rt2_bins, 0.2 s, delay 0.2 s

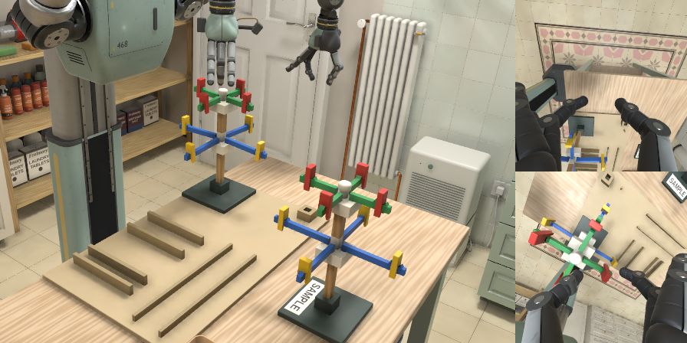R 412 5 378, 3 -4 -100, 62 -78 5, 54, tips 0 -36 144, 23 101 131, 0 35 146, -23 103 129. L 479 404 295, -1 0 -100, 100 0 -1, 40, tips 0 30 145, 23 -103 129, 0 -28 147, -23 -99 132. Base. Camera 1214 -1026 795, -49 74 -46, 82 57 6

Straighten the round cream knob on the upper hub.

0 148 92 134 131 129 105 144 128 128 128 128 128 128 128 128 128 128 128 128 128 128 128 128 128 128 174 128 128 128 128 128 128 128 128 128 128 128 128 128 128 128
